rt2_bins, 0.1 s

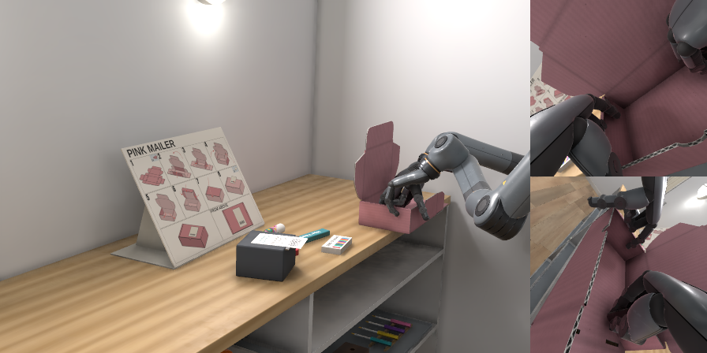R 599 -189 874, 35 -5 -93, 32 94 7, 0, tips 17 41 123, 24 56 124, 6 52 125, -13 50 120. L 543 -10 898, 5 17 -98, -97 -22 -9, 82, tips 11 27 115, 29 -102 123, 6 -41 68, -13 -50 117. Base. Camera -73 1748 1406, 50 -84 -22, -86 -52 2

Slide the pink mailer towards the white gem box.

0 128 128 128 128 128 128 255 128 128 128 128 128 128 128 128 128 128 128 128 128 128 128 128 128 128 31 128 128 128 128 128 128 128 128 126 128 128 128 128 128 128
